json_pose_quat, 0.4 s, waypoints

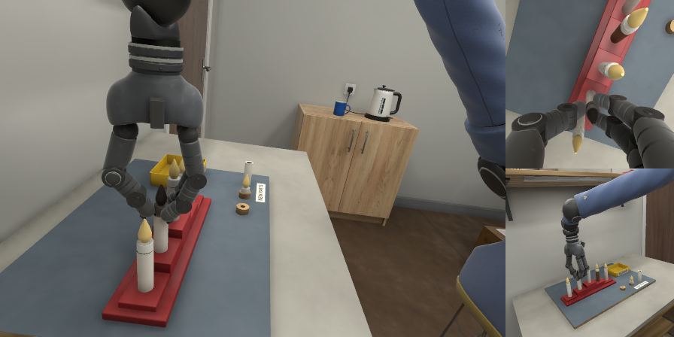R 840 44 978, -1 0 -100, -96 -27 1, 6, tips 0 -15 176, 15 14 178, -15 13 178. Camera 738 411 1198, -5 -92 -38, -99 1 12
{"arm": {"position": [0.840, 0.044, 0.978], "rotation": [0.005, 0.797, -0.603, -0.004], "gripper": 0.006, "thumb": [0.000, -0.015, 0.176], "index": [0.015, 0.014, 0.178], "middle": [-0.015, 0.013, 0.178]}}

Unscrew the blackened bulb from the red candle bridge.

{"arm": {"position": [0.839, 0.047, 0.977], "rotation": [0.000, 0.946, -0.324, -0.005], "gripper": 0.000, "thumb": [0.000, -0.016, 0.176], "index": [0.015, 0.013, 0.178], "middle": [-0.015, 0.012, 0.178]}}
